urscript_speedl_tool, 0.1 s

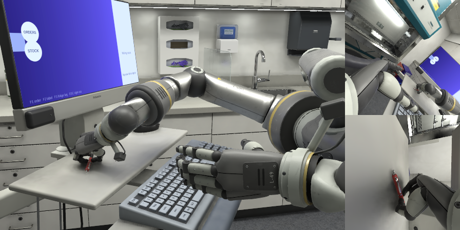R -233 356 874, -10 79 61, -99 -3 -12, 1, tips 14 28 90, 16 47 92, 5 38 54, -8 35 48, -18 35 44. L 62 162 447, -28 10 96, 96 -5 28, 81, tips 13 10 103, 18 -89 104, 3 -89 105, -11 -90 102, -24 -88 86. Camera 1382, 0 24 97, 100 0 0

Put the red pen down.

speedl(in_tool([0.004, 0.011, -0.014, 0.00, 0.00, 0.00]), a=5) # right
rq_move(248) # right
set_thumb([0.000, -0.021, 0.000]) # right
set_index([-0.001, 0.010, -0.011]) # right
set_middle([0.000, 0.000, 0.000]) # right
set_ring([0.000, 0.000, 0.000]) # right
set_little([0.000, 0.000, 0.000]) # right
speedl(in_tool([0.000, 0.000, 0.000, 0.00, 0.00, 0.00]), a=5) # left
rq_move(0) # left
set_thumb([0.000, 0.000, 0.000]) # left
set_index([0.000, 0.000, 0.000]) # left
set_middle([0.000, 0.000, 0.000]) # left
set_ring([0.000, 0.000, 0.000]) # left
set_little([0.000, 0.000, 0.000]) # left
